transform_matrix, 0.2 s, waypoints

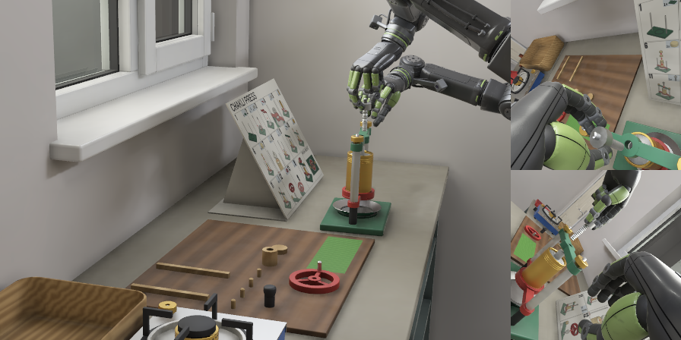R 554 -134 207, 11 59 -80, -15 80 58, 30, tips 15 25 124, 21 69 125, 4 70 125, -12 70 122, -28 72 109. L 479 54 277, 1 0 -100, -37 -93 0, 20, tips 16 -29 124, 24 -65 125, 6 -64 125, -10 -43 56, -22 -42 51. Base. Camera -394 1657 588, 57 -78 -25, -80 -60 2
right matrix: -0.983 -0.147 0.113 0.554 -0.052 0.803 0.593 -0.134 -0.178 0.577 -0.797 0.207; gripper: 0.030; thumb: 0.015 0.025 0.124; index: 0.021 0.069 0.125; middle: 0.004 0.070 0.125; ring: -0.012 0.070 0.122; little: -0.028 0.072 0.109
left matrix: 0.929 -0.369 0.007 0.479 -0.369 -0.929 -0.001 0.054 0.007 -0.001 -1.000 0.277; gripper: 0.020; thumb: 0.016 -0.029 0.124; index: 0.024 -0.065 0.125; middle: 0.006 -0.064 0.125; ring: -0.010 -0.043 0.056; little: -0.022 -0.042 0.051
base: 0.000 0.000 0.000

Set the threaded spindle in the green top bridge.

right matrix: -0.983 -0.147 0.113 0.553 -0.052 0.803 0.593 -0.134 -0.178 0.577 -0.797 0.207; index: 0.021 0.070 0.125
left matrix: 0.929 -0.369 0.010 0.482 -0.369 -0.929 0.013 0.054 0.005 -0.016 -1.000 0.274; gripper: 0.005; thumb: 0.016 -0.041 0.121; index: 0.023 -0.060 0.123; middle: 0.006 -0.058 0.123; little: -0.021 -0.041 0.051
